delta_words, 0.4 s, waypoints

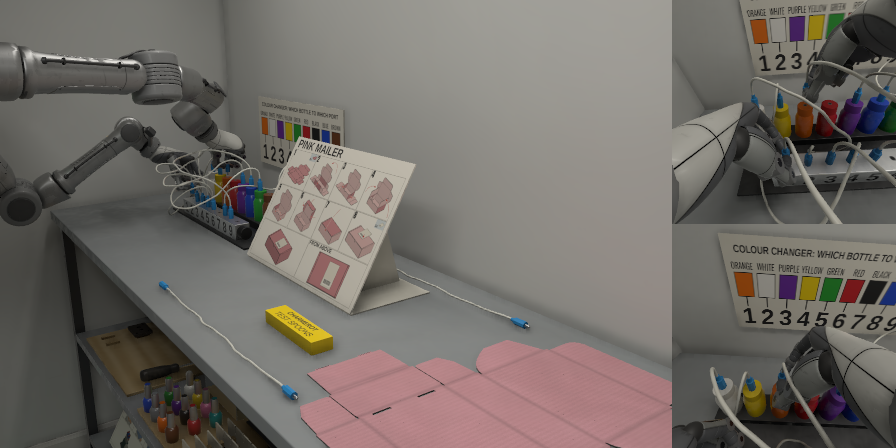R -311 377 1887, -16 86 48, 95 0 32, 0, tips 18 39 122, 19 63 124, 7 48 69, -11 46 61. L -413 436 1875, 38 86 -33, -66 0 -75, 0, tips 18 -39 122, 19 -63 123, 7 -48 68, -11 -47 60. Base. Camera 1361, 0 28 96, 100 1 0

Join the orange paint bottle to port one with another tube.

R right 1 down 1 close 1t500506498i501494498m500500499r500500500 L right 1 away 1 close 1t501494498i501505498m500500500r500500500
